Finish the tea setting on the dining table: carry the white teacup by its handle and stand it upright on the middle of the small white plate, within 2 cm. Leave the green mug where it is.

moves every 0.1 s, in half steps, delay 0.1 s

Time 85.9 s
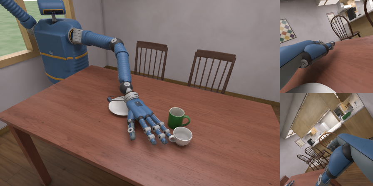C532 R236591504587524458459489409154t526483696i537667699m507668700r478668694e202498624 L506669397515587453446547569067t613361638i558276659m510260668r462274660e458588553

L498492503
L498492503
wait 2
L499492502
hold
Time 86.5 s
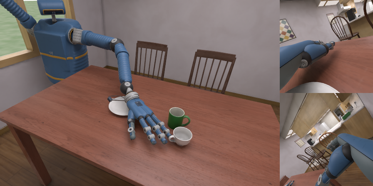C532 R237591504587524458459489409154t526483696i537667699m507668700r478668694e202498624 L506669397514587452446547569067t613361638i558276659m510260668r462274660e458588554

hold
hold
L493492493495488508500
L487490480491476518500
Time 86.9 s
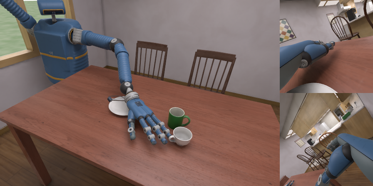C532 R237591504587524458459489409154t526483696i537667699m507668700r478668694e202498624 L506669396514586452444547568067t613361638i558276659m510260668r462273660e457588553

L482486465486468525500
L481484456484464525500
L484480451481464526500
L487478458480464523500
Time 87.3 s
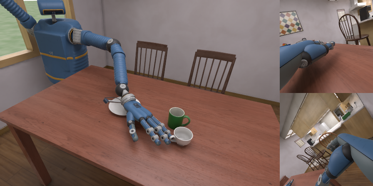C532 R236591504587524457459489410154t526483696i537667699m507668700r478668694e202498624 L504667390511584447428543555067t613361638i558276659m510260668r462274660e453588547

L488482482485472516500
L485486512491480506500
L483490544497488501500
L484492566500490500500
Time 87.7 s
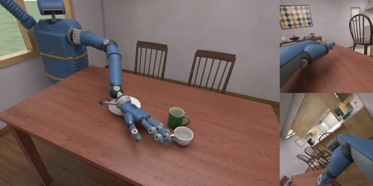C532 R237591504587524458459489409154t526483696i537667699m507668700r478668694e202498624 L502665388513581442417541538067t613361638i558276659m510260668r462274661e449587543

L490494570502492501500
L497498563503494502500
L504500545508498498500
L507502533516502494500
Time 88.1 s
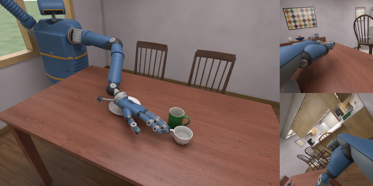C532 R236591504587524458459489409154t526483696i537667699m507668700r478668694e202498624 L501665397517580443416541534067t613361638i558276659m510260668r462274661e455587550

L512502518520506487500
L520502506525508483500
L527504499526510479500
L529506500527512477500
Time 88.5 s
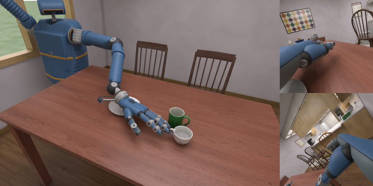C532 R236591504587524458459489409154t526483696i537667699m507668700r478668694e202498624 L504667399522586453421543543067t613361638i558276659m510260668r462274661e455586550

L527508506524516478500
L522506514519518481500e492506487
L506502516510520488500e508510510
L489498517501522496500e523516527
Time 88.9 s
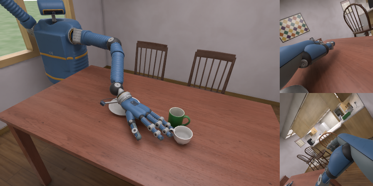C532 R237591504587524458459489409154t526483696i537667699m507668700r478668694e202498624 L508669400526588461429545554067t613361638i558276659m510260668r462274661e453586548

L480494513496526499500
L482494512492530502500
L487496508492532505500
L488496507492530505500
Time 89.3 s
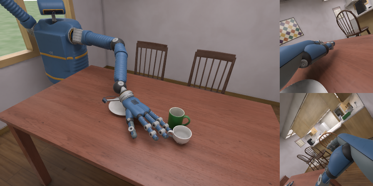C532 R236591504587524458459489409154t526483696i537667699m507668700r478668694e202498624 L506669401522587457438547563067t613361638i558276659m510260668r462274661e459588555

L491494503495522504500
hold
hold
hold
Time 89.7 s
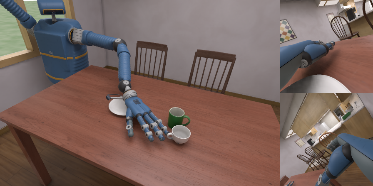C532 R236591504587524458459489409154t526483696i537667699m507668700r478668694e202498624 L504669401515587453446547569067t613361638i558276659m510260668r462274661e462590560

hold
hold
hold
L499494504
L499496504
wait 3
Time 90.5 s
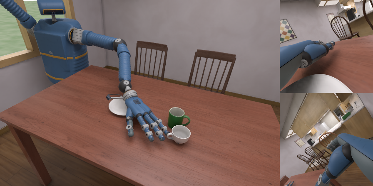C532 R236591504587524458459489409154t526483696i537667699m507668700r478668694e202498624 L504669401515587452445547569067t613361638i558276659m510260668r462274661e462590560

hold
L496490488495488508500
L491486470488476518500
L487482454484468525500
L486480448483464527500
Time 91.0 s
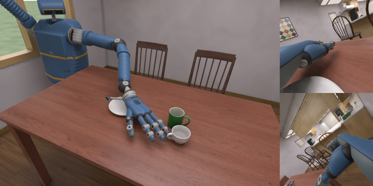C532 R236591504587524457459489410154t526483696i537667699m507668700r478668694e202498624 L503668398513586450438546563067t613361638i558276659m510260668r462274661e459589555

L489478447482464524500
L492478454481464521500
L490482479487474513500
L487486508491482506500
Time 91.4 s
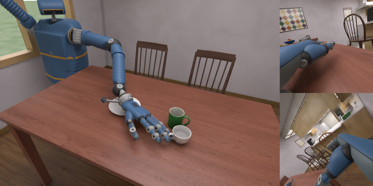C532 R237591504587524457459489409154t526483696i537667699m507668700r478668694e202498624 L502666389511582444420541545067t613361638i558276659m510260668r462274661e451587545

L485490533497490501500
L487492546500494500500
L487494549
L488496552
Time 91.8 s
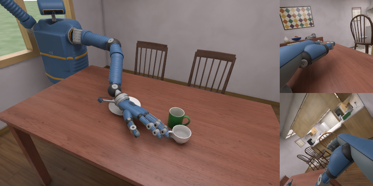C532 R236591504587524458459489409154t526483696i537667699m507668700r478668694e202498624 L500665394514581443417541538067t613361638i558276659m510260668r462274661e455587550

L483496556507502497500
L475496557514504493500
L466484556521508485500
L461470553529512478500
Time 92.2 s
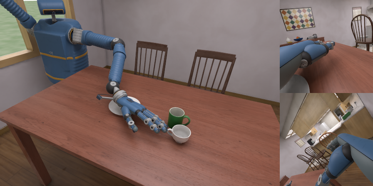C532 R236591504587524458459489409154t526483696i537667699m507668700r478668694e202498624 L497665402517582446418542539067t613361638i558276659m510260668r462274661e461589559

L463452545532516473500
L466438538532518469500
L475422524532520466500
L484412513530520465500
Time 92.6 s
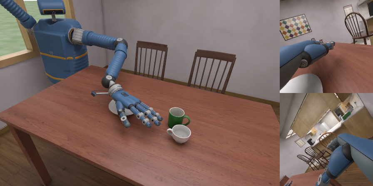C532 R236591504587524458459489409154t526483696i537667699m507668700r478668694e202498624 L493659409525586456428547551067t613361638i558276659m510260668r462274661e464591564

L496402499528518464500
L504398493528516464500
L513396487527514463500
L520398484525514461500
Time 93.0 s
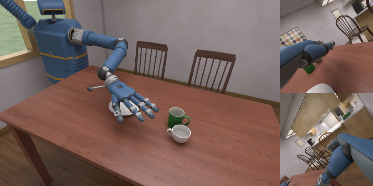C532 R236591504587524458459489409154t526483696i537667699m507668700r478668694e202498624 L492645410538586467444550566067t613361638i558276659m510260668r462274661e465590565

L525406483524512463500
L526416486522510466500
L524432489516510472500
L519448493510508478500
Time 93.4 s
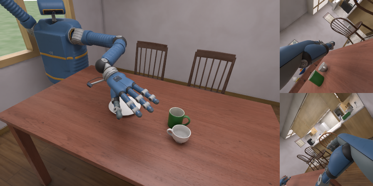C532 R237591504587524458459489409154t526483696i537667699m507668700r478668694e202498624 L497631408553581476459549577067t613361638i558276659m510260668r462274661e462585560

L513468499505504484500
L506482502501502491500
hold
L501494503
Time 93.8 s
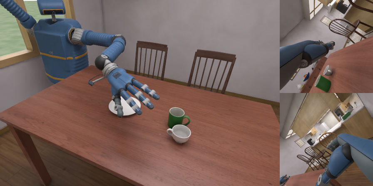C532 R237591504587524458459489409154t526483696i537667699m507668700r478668694e202498624 L500624407560577479467548581067t613361638i558276659m510260668r462274661e461583559

hold
hold
L498496503t502504503i497503503m500502502
Lt509534523i489514515m498535524r501514512
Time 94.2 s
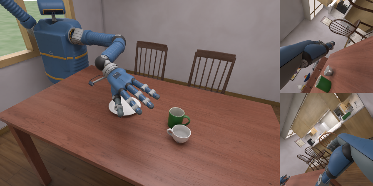C532 R236591504587524458459489409154t526483696i537667699m507668700r478668694e202498624 L500624406561577478467549581067t613361638i558276659m510260668r462274661e461583559

Lt491586551i481534528m497608530r508573533
Lt440627556i477543529m500653479r516638504
Lt409615533i484538521m503618432r516634441
Lt433563509i489524510m505553427r510578419
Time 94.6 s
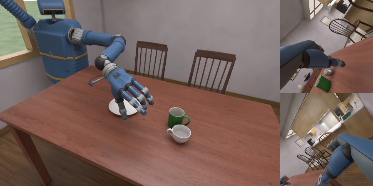C532 R236591504587524458459489409154t526483696i537667699m507668700r478668694e202498624 L500625407561577479467548581083t582469699i534316691m506405676r476392682e461583559

Lt472531495
Lt488512496
Lm500501497r500499492
Lr500499495
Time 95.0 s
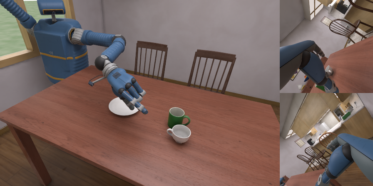C532 R236591504587524458459489409154t526483696i537667699m507668700r478668694e202498624 L500624407561577478467549581109t530516697i527333697m510430621r482437611e461583559

Lt498498500i500504501
L503494502502502497500t500485502i500518503
L511492498505508492500t500482501i500520502
L518490495510512485500t500485501i500515501
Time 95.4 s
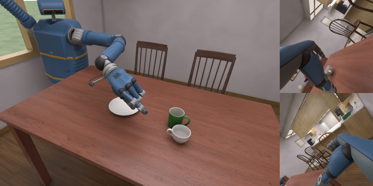C532 R236591504587524458459489409154t526483696i537667699m507668700r478668694e202498624 L500624406561576478468549581094t527507698i527345700m510430620r482436607e461583559

L522488493510514480500t500488500i500511500
L522488493510514480500t500486500i500512500
L522488493510516480500t500487500i500511500
L523488494510516480500t500489500i500511500
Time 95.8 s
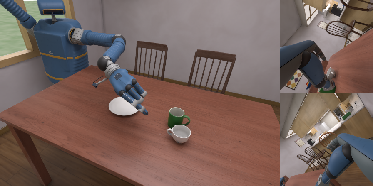C532 R236591504587524458459489409154t526483696i537667699m507668700r478668694e202498624 L504623405567571479479546586066t527489698i527363700m510430620r482436607e461583558

L524490492511516479500t500490500i500512500
L524492492511516479500t500491500i500512500
L524494492511516479500t500491500i500512500
L526494493510516480500t499491500i500512500
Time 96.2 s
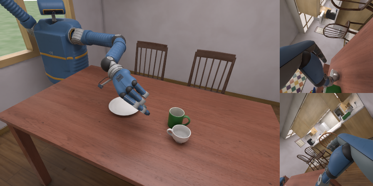C532 R236591504587524458459489409154t526483696i537667699m507668700r478668694e202498624 L508622403573565477492541591047t527476698i527378700m510430620r482436607e461583558

L525494495510516480500t500491500i501512500e495506492
L526494493509516479500t500490500i501513500
L526496493511516479500t500489500i500506500
L526496493511514479500t500488500i500505500
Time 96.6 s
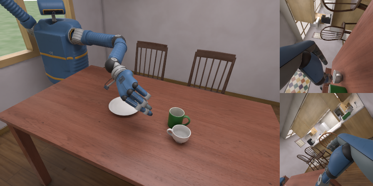C532 R236591504587524458459489409154t526483696i537667699m507668700r478668694e202498624 L513622401578558475504535594027t527465698i528393700m510430619r482436607e461584558

L526496493511514479500t500492498i501509498m500500498r500500498
L523498494510516480500t500498500i500503500m500499500r500499500
L525498495510516480500t500495499i501505499m500499500r500500499
L523500494510516480500t501486497i502513497m500500496r500499496
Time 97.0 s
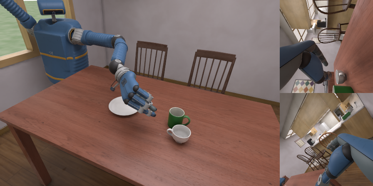C532 R236591504587524458459489409154t526483696i537667699m507668700r478668694e202498624 L517622399582550472516527595016t527456697i529398700m511430619r482435606e460583558

L525500495510516480500t500499500i500501500m500500501r500500501
L523502494510516480500i498493501r500500502
L522500495509514482500i498490502
L516498498506510487500
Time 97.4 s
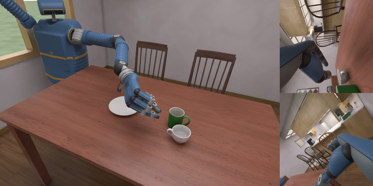C532 R236591504587524458459489409154t526483696i537667699m507668700r478668694e202498624 L522623396585542467528517594014t527453697i528398699m511430620r482435606e460583557

hold
hold
hold
hold
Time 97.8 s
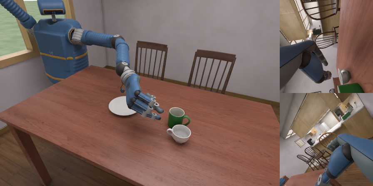C532 R236591504587524458459489409154t526483696i537667699m507668700r478668694e202498624 L524623396585540466531515594015t527454697i528397700m511430620r482435606e459583556

L502514504e484486477
L506532502
L510552499
L513562499502500501500m499500500
L518570498i501499500
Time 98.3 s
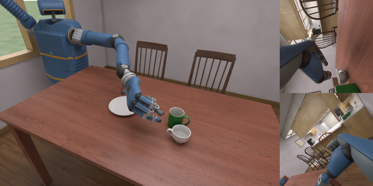C532 R236591504587524457459489409154t526483696i537667699m507668700r478668694e202498624 L525627395585540466530515594015t527454697i528397700m511430620r482435606e458582555

L528570497
L539560492
L545546489
L544532488
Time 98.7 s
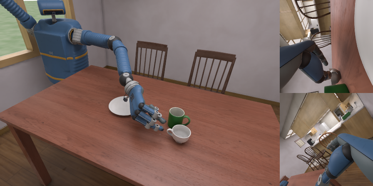C532 R237591504587524457459489410154t526483696i537667699m507668700r478668694e202498624 L529639394585541467530515594015t527454698i529397700m510429620r482435606e454584549

L538522489
L530514494500500500500
L519506496
hold
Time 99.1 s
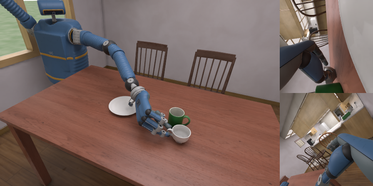C532 R236591504587524457459489410154t526483696i537667699m507668700r478668694e202498624 L537645391585541466530514594015t527454698i529397700m510429620r482435606e446589540

hold
hold
hold
L496494509
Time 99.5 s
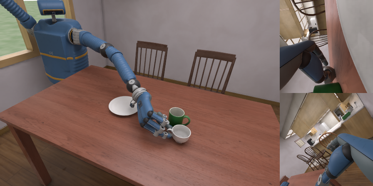C532 R236591504587524458459489409154t526483696i537667699m507668700r478668694e202498624 L538646390585541466530514594015t527454698i529397700m510429620r482435606e442592536

hold
Lt500496500i501503500
Lm499500500
Li501503500
Lt500497500i500503500
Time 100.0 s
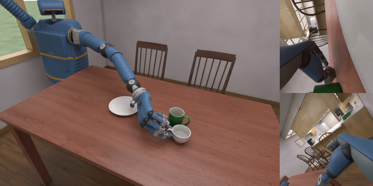C532 R236591504587524458459489409154t526483696i537667699m507668700r478668694e202498624 L538646390585541466530514594010t527450698i531399700m509430620r482435606e442593536

Li500503500
Lt500497500i500503500
Lt499497500i500504500
hold
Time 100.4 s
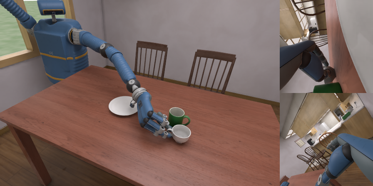C532 R236591504587524458459489409154t526483696i537667699m507668700r478668694e202498624 L538646390585541466530514594006t527447698i531402700m509430620r482435606e442593536

Lt499497500i500504500
Lt500502500i500504500
Li500504500
Li500504500
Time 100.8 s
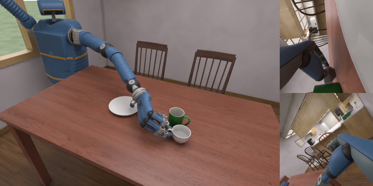C532 R236591504587524458459489409154t526483696i537667699m507668700r478668694e202498624 L538646390585541466530514594002t526446698i531408700m509430620r482435606e442593536

Li500504500m501500500
Li500504500
Li500502500
Lt500495499i500504498m500500498r500500499
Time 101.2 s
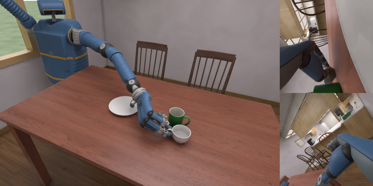C532 R236591504587524458459489409154t526483696i537667699m507668700r478668694e202498624 L538646390585541466530514594002t526448698i531412700m510430620r482435606e442593536

Lt501494499i500504498m501501497r500500497
Lm501501496r500500496
Li500502500m501500497
Lt500497499m500500497r500500498
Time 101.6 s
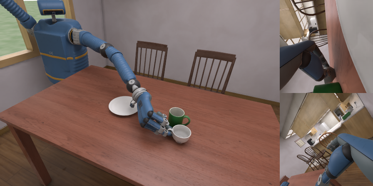C532 R237591504587524458459489409154t526483696i537667699m507668700r478668694e202498624 L538646390585541466530514594000t527444697i531415699m511430616r482435603e442593536

L495486508t500496499i500504499m500500497r500499498
L493474510t500494499i501505499r500499498
L487458508i501506498m500500497r500499497
L478444507t500493498i501507498m500499496r500499496
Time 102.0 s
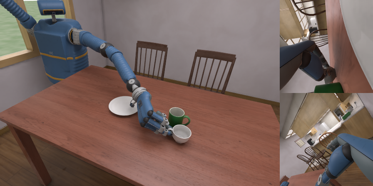C532 R237591504587524458459489409154t526483696i537667699m507668700r478668694e202498624 L538644390585541466530514594000t527443697i531416699m511430613r482434601e442592536

L472438506t501491498i501508498m500500496r500499496
L466442502i501508497m500500496r500500497
L470454502t501490498i502509497r500500498
L479470503t501488497i502511496
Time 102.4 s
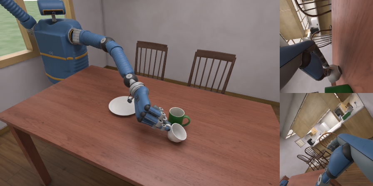C532 R236591504587524458459489409154t526483696i537667699m507668700r478668694e202498624 L534636389585541466531515594000t527443697i531417699m511430608r482433596e444583539

hold
Lt501487496i502513495m500500501r500500501
Lt501486496
L496492507i502514495
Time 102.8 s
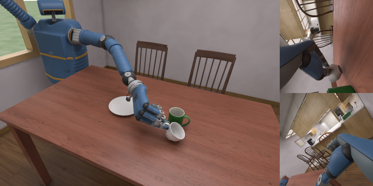C532 R237591504587524458459489409154t526483696i537667699m507668700r478668694e202498624 L533634389585541467530514594000t527442697i531418699m511430607r482433596e444579539

Lt501484495
Lt502484495i503515494
L497492508t502483495i503516494m500500499r500500499e479504481
Lt502482494i503517493e476502478
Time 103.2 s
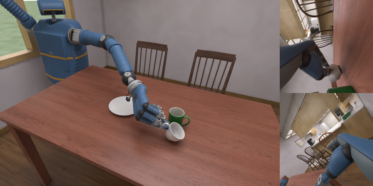C532 R236591504587524458459489409154t526483696i537667699m507668700r478668694e202498624 L532634389585541466530514594000t527442697i532418699m511430608r482433596e444579539

hold
Lt502480493i502518492r500500499e473502475
hold
Lt502478492i503519492m500499499r500499499e470502476
